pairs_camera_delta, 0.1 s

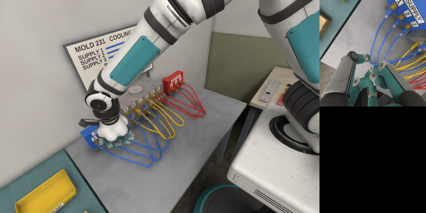R -161 138 583, -2 67 74, 82 -41 40, 29, tips 0 -23 147, -14 4 119, 13 18 147, -13 18 147, 20 7 91. Base. Camera 678, -9 -77 -63

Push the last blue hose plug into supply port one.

position x=+47 y=-4 z=-33 rotation rx=-0.1 ry=+0.4 rz=-0.4 thumb thumb_x=+0 thumb_y=+0 thumb_z=+0 index index_x=-2 index_y=+1 index_z=-2 middle middle_x=+0 middle_y=+0 middle_z=+0 ring ring_x=+0 ring_y=+0 ring_z=+0 little little_x=+0 little_y=-1 little_z=+2 | base forward=+0 left=+0 turn_left=+0.0
